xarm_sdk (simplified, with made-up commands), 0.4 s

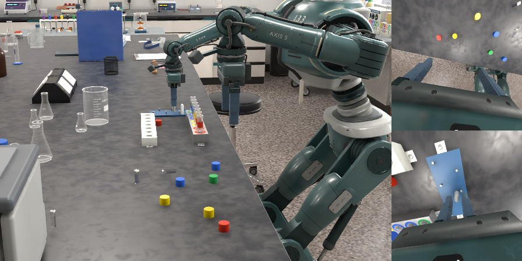R 458 -459 46, -1 0 -100, 0 -100 0, 22. L 387 458 253, 0 -1 -100, -1 -100 1, 110. Base. Camera 600 1770 613, -10 -95 -29, -99 10 0
right.set_servo_cartesian([458.2, -458.6, 46.3, 179.7, 0.4, 0.0])
right.set_gripper_position(169)
left.set_servo_cartesian([387.0, 457.7, 252.9, 179.6, 0.0, -0.5])
left.set_gripper_position(850)
base.move(0.0, 0.0, 0.0)

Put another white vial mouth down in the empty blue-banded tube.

right.set_servo_cartesian([458.2, -458.2, 46.0, 179.7, 0.4, 0.0])
right.set_gripper_position(61)
left.set_servo_cartesian([386.8, 457.7, 252.8, 179.6, -0.1, -0.5])
base.move(-0.1, 0.2, 0.0)
